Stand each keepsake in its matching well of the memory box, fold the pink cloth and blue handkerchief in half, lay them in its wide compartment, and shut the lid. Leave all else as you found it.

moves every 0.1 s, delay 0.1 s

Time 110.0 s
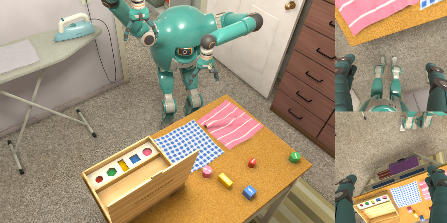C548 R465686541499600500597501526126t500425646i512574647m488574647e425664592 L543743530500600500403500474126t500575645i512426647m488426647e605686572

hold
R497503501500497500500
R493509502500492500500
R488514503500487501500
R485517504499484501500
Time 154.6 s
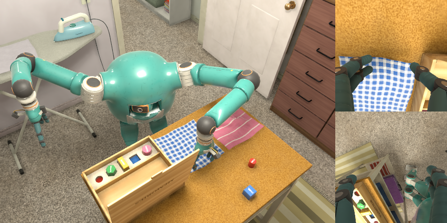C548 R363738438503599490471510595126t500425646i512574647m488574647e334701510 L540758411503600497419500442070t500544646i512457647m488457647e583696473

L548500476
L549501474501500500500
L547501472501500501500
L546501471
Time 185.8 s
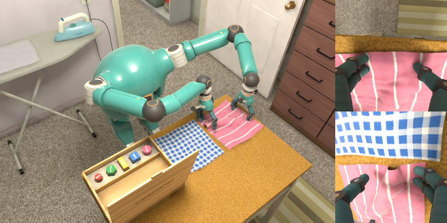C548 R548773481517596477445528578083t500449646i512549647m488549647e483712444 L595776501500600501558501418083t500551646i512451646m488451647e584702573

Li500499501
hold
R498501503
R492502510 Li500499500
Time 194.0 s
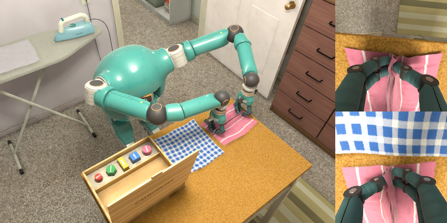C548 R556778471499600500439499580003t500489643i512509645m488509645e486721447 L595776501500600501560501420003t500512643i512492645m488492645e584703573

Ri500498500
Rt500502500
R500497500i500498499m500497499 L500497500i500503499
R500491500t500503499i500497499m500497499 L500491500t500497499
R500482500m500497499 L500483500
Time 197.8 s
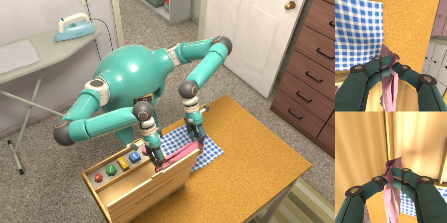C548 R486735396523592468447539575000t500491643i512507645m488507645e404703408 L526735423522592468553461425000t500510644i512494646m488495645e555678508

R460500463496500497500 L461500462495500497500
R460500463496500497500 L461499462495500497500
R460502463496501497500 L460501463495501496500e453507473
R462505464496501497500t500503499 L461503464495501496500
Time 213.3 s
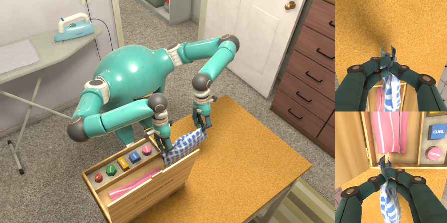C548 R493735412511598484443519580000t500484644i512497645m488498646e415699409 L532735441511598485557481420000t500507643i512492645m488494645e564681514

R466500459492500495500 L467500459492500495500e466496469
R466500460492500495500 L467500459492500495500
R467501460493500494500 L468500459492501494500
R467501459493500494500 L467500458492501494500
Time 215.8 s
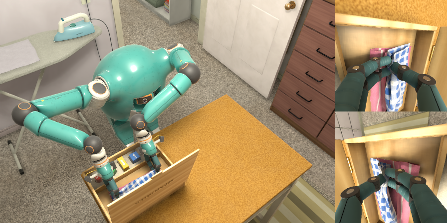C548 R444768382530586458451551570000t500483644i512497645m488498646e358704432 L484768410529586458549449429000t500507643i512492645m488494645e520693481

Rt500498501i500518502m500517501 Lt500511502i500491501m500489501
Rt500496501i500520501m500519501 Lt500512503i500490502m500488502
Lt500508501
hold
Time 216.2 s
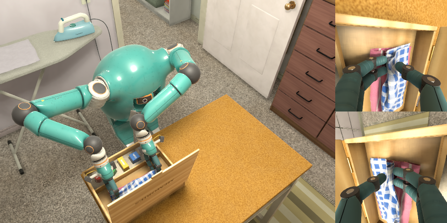C548 R444768382530586458451551570015t500482645i512514646m488514647e358704432 L484768410529586458549449429017t500518645i512483646m488484646e520693481

Lt500502500m500498500
hold
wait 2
R498495502 L498495502
R496486506501500501500 L496486506501500501500
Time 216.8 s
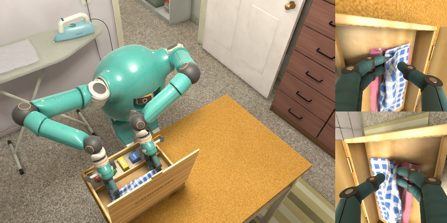C548 R444768382530586458451551570021t500480645i512519646m488519647e358704432 L484768410529586458549449429022t500520645i512481647m488481647e520693481

R495478507504501503500 L495478507505500503500
R497476505509501507500 L496476504509500506500
R500477501513500509500 L499478500512499509500
R502481498515499510500 L502481497514499510500
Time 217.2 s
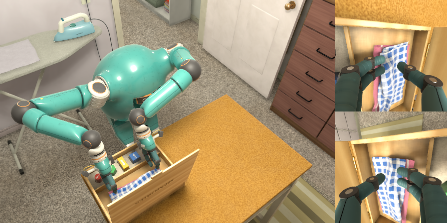C548 R442760384525590464449544574022t500480645i512519646m488519647e358703433 L482760412525590465551457426022t500520645i512481647m488481647e521690482

R503486498513499509500 L502485496512500509500
R502489498509500507500 L502490497509500507500
R501493499505500504500 L501494499506500504500
hold
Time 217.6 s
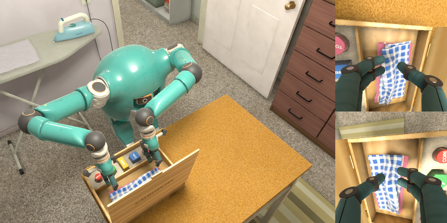C548 R442753384513597481444523580022t500480645i512519646m488519647e366706423 L482753412513598482556478420022t500520645i512481647m488481647e522693481

R500500500501500500500
hold
hold
L508498513
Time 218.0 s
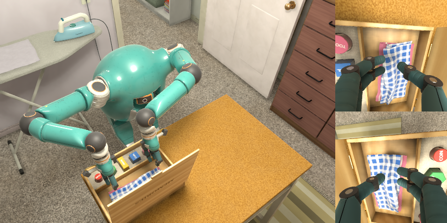C548 R443752384512598484444520580022t500480645i512519646m488519647e367706423 L482752412511598484556481420022t500520645i512481647m488481647e521693481

L517495527501501501500
L523493537
L526493543502501501500
L526493545503501501500e540483529
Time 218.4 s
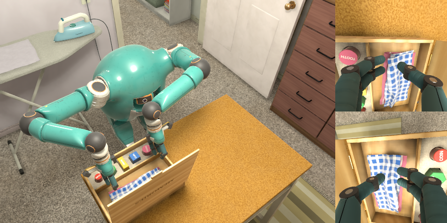C548 R443752384512598484444520580022t500480645i512519646m488519647e367706423 L489751422510598484556481419022t500520645i512481647m488481647e533689486

L526494546503501501500
L527494546502501501500
L527494545502501501500
L527495545503500501500
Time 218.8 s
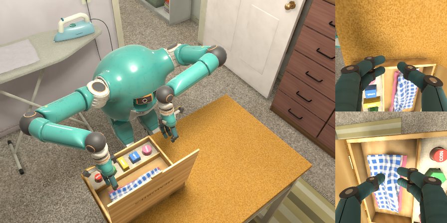C548 R442752384512598484444520580022t500480645i512519646m488519647e367706423 L501748442509599486554483418022t500520645i512481647m488481647e551682500

L526496545503500501500
L526496545503501501500
L527497544502501501500e527499543
L527497544502501501500
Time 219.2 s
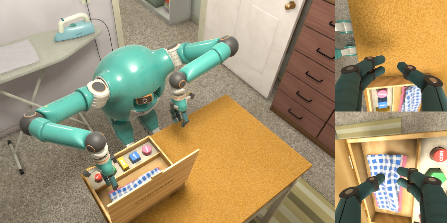C548 R443752384512598484444520580022t500480645i512519646m488519647e367706423 L513746462508599489554486417022t500520645i512481647m488481647e566681516

L525498543502501501500
L520499535502501501500
L515499525
L508499513
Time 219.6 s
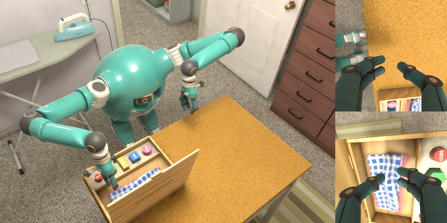C548 R443752384512598484444520580022t500480645i512519646m488519647e367706423 L524745480506599490553488416022t500520645i512481647m488481647e576683536

L502500503501500500500
hold
hold
hold
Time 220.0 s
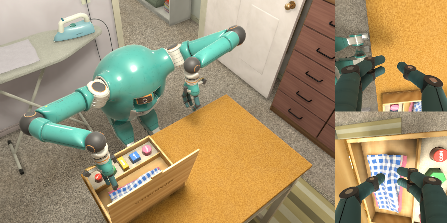C548 R442753384512598484444520580022t500480645i512519646m488519647e367706423 L526745483506599491553489416022t500520645i512481647m488481647e577684539

B496504500
B490512499
B484520498
L501499504 B479525498
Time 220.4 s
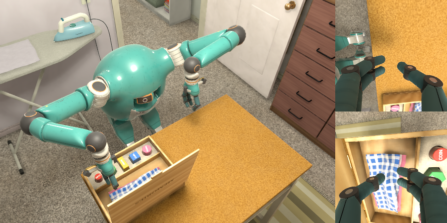C548 R443753386512598484444520580022t500480645i512519646m488519647e368706425 L526745485506599492552490415022t500520645i512481647m488481647e578684542

B476529498
B475531498
B475530497
B478527498
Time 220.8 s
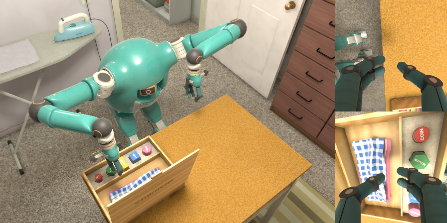C548 R446752404512598484444520581022t500480645i512519646m488519647e372706446 L530744503506599491552490415022t500520645i512481647m488481647e583684560

B482522498
B488514499
B495506499
hold
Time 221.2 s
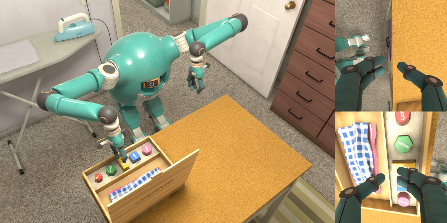C548 R449752415512598483445520581022t500480645i512519646m488519647e374706454 L533744513506599491551489415022t500520645i512481647m488481647e585684568

hold
hold
hold
hold
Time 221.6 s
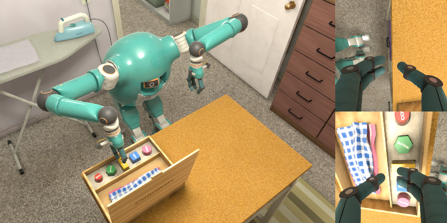C548 R448753414512598484445520581022t500480645i512519646m488519647e374706454 L533745512506599491551490415022t500520645i512481647m488481647e585684568

hold
R501486499498500499500t500497500i500503500m500503500
R501470499497500498500t500489500i500511500m500511500
R502458500496500497500t500481500i500519500m500519500
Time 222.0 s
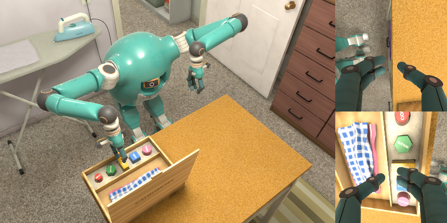C548 R449750414512598483445521581023t500480645i512519646m488519647e374706455 L533745512506599491551490415022t500520645i512481647m488481647e585684568

R503453499495499496500t500482500i500518500m500518500
R502450498494499496500
R502450498494500496500i500506500
R504451497494500496500
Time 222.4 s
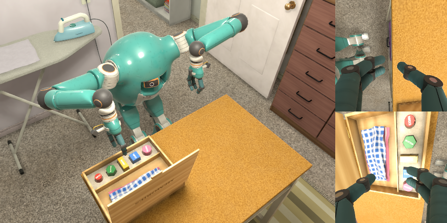C548 R449730414518595475446530578060t500460645i512538647m488538647e375704454 L533745513506599491551490415022t500520645i512481647m488481647e585684568

R506452494494500496500
R510453489493500496500e521491490
R515457483493500495500e524489490
R520463476492500495500
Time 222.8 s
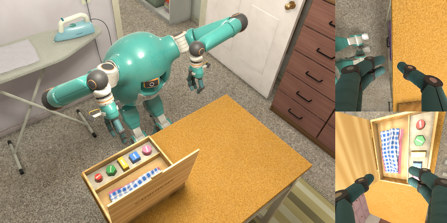C548 R452708411524591467448541575064t500459645i512540647m488540647e383701451 L533745513506599491551490415022t500520645i512481647m488481647e585684568

R523471470492500495500
R526480465492500495500
R529487462492500495500
R530494461493500496500
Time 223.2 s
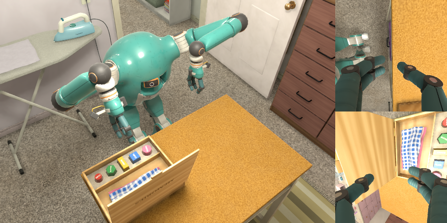C548 R462695398531585457452553570064t500459645i512540647m488540647e395697446 L533745513506599491551489415022t500520645i512481647m488481647e585684568

R530498460493500496500
R530500459493500496500
R530501460493500496500
R530501461493500495500
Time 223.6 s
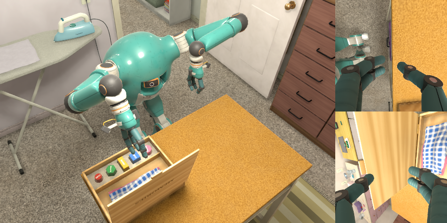C548 R476693380536579450455562564064t500459645i512540647m488540647e409697442 L533745513506599491551489415022t500520645i512481647m488481647e585684568

R528500462494500495500
R522500469495500497500
R516501478496500498500
R508500489
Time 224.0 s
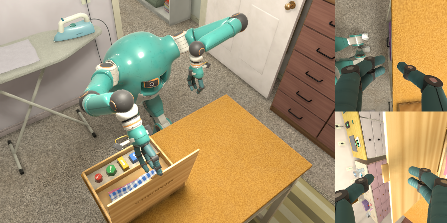C548 R487693364540572444458569559064t500459645i512540647m488540647e424696441 L533745513506599491551489415022t500520645i512481647m488481647e585684568

R502500497
hold
hold
R499511501499500500500t500509500i500492500m500492500
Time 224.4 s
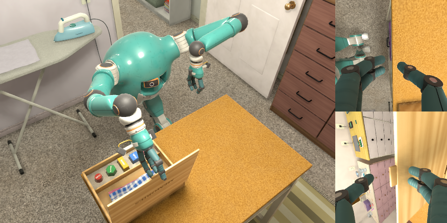C548 R490693361541571443459570558064t500459645i512540647m488540647e427695442 L533744513506599491551489415022t500520645i512481647m488481647e585684568

R497521504t500512500i500488500m500488500
R492522510t500512500i500488500m500488500
R488515517501500500500t500504500i500496500m500497500
R482503525503500501500t500504499i500498499m500497499
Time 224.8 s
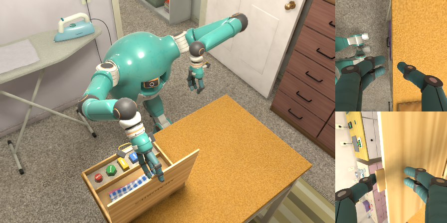C548 R488700364541570442459571557045t500469646i512530647m488530647e419701440 L533745512506599491551490415022t500520645i512481647m488481647e585684568

R477495532504500502500t500507499i500497499m500496499
R475493534503500501500t500507499i500496499m500495499e467496507
R474496535504499500500t500507498i500494499m500494499
R473500535505499499500t500506498i500494499m500495499
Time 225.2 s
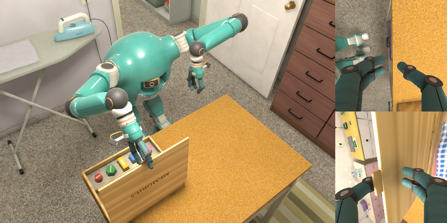C548 R479699376540573444458569560035t500474645i512527646m488526646e405701441 L533744513506599491551490415022t500520645i512481647m488481647e585684568

R473503534505500499500t500505499m500495499
R473506533505500498500t500504500i500496500
R474510532505499498500t500503500i500497500m500497500
R475515531505499498500t500495502i500502501m500503501
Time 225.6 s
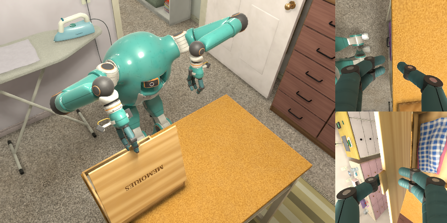C548 R467700392541575449459565564024t500480643i512521645m488520645e389702447 L533745513506599491551490415022t500520645i512481647m488481647e585684568

R476518530505500498500
R477523527505500498500i500503501
R478527526506499498500m500502501
R480529524506499498500
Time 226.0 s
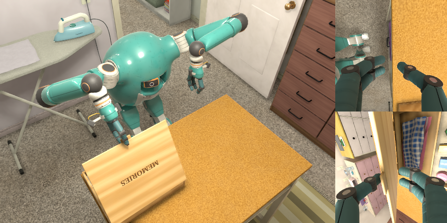C548 R456709405544577454461562568030t500476645i512522646m488523646e372702458 L533745513506599491551490415022t500520645i512481647m488481647e585684568

R482529521505500498500e473495534
R485526516504500499500e479498528
R489518511503499499500
R494509506
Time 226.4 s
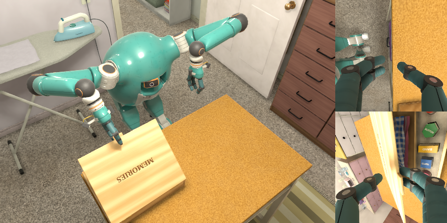C548 R448721415546579460462558572032t500475645i512523646m488525647e359700472 L533745513506599491551490415022t500520645i512481647m488481647e585684568

hold
R500500500500500500500
R501500499m500498499
hold
R499502500t500496500i500505500m500503499
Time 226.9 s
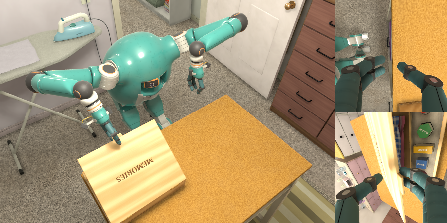C548 R447724416547579461462558572032t500475645i512523646m488525647e358699475 L533744513506599491551489415022t500520645i512481647m488481647e585684568

R495512504502500499500t500487500i500514500m500513499
R491524508504500499500t500483500i500517500m500519500
R489532510504499499500t500487500
R488535511504499498500m500510500
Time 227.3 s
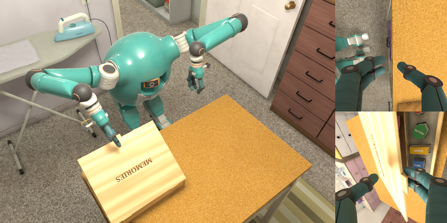C548 R445729418547580464463556574053t500464646i512534646m488535646e356699479 L533745513506599491551490415022t500520645i512481647m488481647e585684568

R490535509504499498500m500505500e492501516
R492534507504500498500e494502510
R494531505504500499500m500500499
R495528504503499499500m500498500
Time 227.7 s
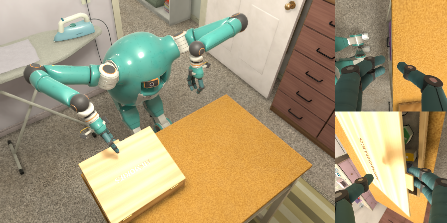C548 R441745422550581469463552577068t500458646i512540646m488546646e352699486 L533744513506599491551489415022t500520645i512481647m488481647e585684568

R496525503502499500500m500497500
R498521503m500496501
R499518502501500501500
R499515501m500496500
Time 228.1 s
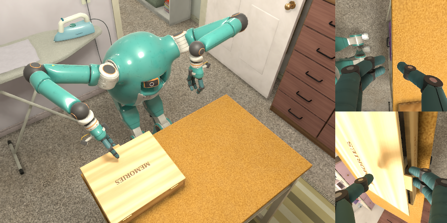C548 R439756424551581472463550578068t500458646i512540646m488545646e352698487 L533745513506599491551490415022t500520645i512481647m488481647e585684568

R499511500501500500500m500496500
R499509500m500496500
R500506500m500496500
R500505500
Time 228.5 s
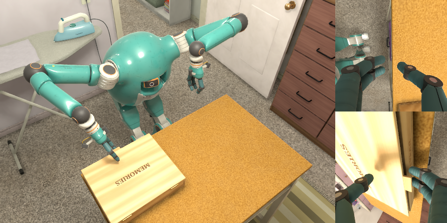C548 R439761424551582473463549579066t500458646i512540646m488542647e352698487 L533745513506599491551490415022t500520645i512481647m488481647e585684568

R500504500
R500504500
R500504500
R500503500
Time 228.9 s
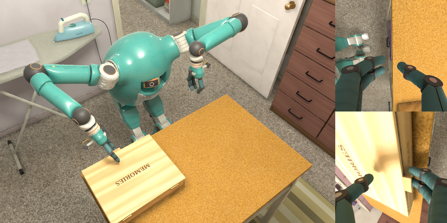C548 R439763424551582473463549579066t500458646i512540646m488541647e353698486 L533745513506599491551489415022t500520645i512481647m488481647e585684568

R500503500m500499500
R500503500m500501500
R500503500m500502500
R500503499
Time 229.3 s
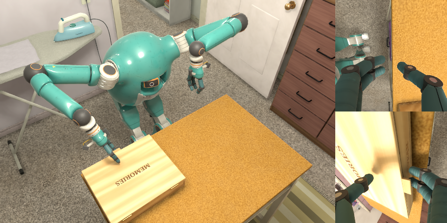C548 R439765424551582473463549579065t500458646i512540646m488539647e353697486 L533745513506599491551490415022t500520645i512481647m488481647e585684568

R500503499
R500502500
hold
hold
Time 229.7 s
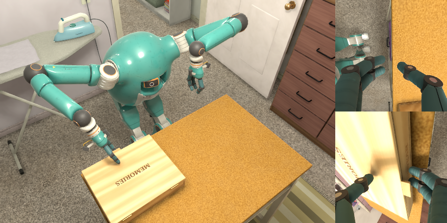C548 R439766424551582473463549579066t500458646i512540646m488541647e353697485 L533745513506599491551490415022t500520645i512481647m488481647e585684568

hold
R494497507t500494500i500507500m500506500e495502510
R490491514500500501500
R492475512501499504500
R497462506503498508500i500502500
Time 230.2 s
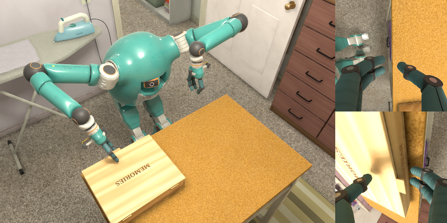C548 R436764427550582473463549579074t500454646i512545646m488545647e351698489 L533745512506599491551490415022t500520645i512481647m488481647e585684568

R501460501505498512500
R503465498506498515500
R503474498505498512500
R502483499504499508500
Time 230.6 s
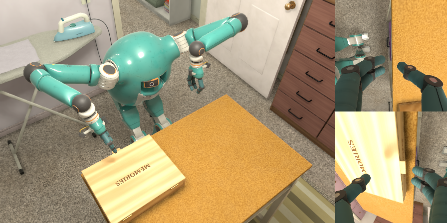C548 R436748428536591479453537580078t500452646i512547646m488546647e354697484 L533745513506599491551489415022t500520645i512481647m488481647e585684568

R500491500
hold
hold
hold
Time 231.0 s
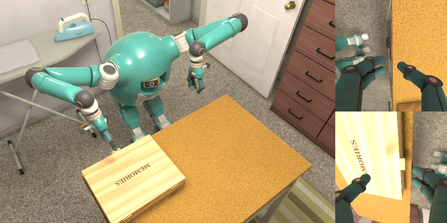C548 R436743428529594483450530581078t500452646i512547646m488547647e356697479 L533745513506599491551489415022t500520645i512481647m488481647e585684568

hold
hold
R500500500500500501500
hold
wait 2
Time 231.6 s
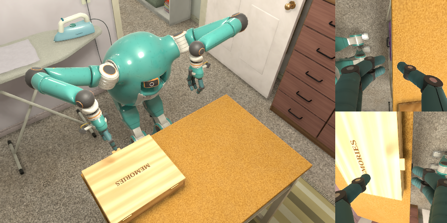C548 R436743428529594483450530581078t500452646i512547646m488547647e356697479 L533745513506599491551490415022t500520645i512481647m488481647e585684568

hold
hold
hold
hold
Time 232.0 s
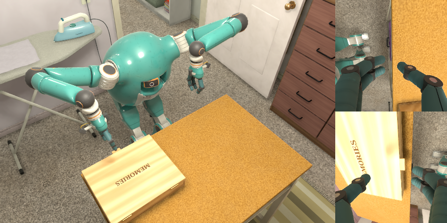C548 R436743428529594483450530581078t500452646i512547646m488547647e356697479 L533745513506599491551490415022t500520645i512481647m488481647e585684568

hold
hold
hold
hold
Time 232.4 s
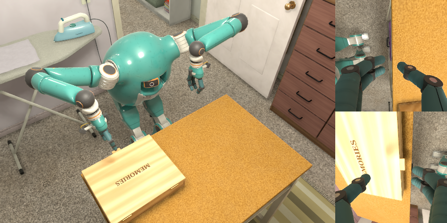C548 R436743428529594483450530581078t500452646i512547646m488547647e356697479 L533745513506599491551490415022t500520645i512481647m488481647e585684568

done
